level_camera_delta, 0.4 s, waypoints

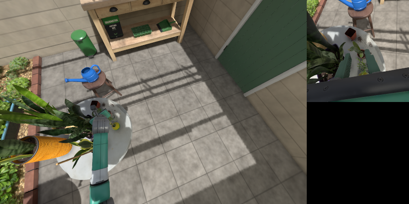R -367 685 189, -46 71 53, 76 0 65, 33. Camera 1525, 0 93 36, 100 0 0

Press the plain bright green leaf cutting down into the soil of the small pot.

R496498506
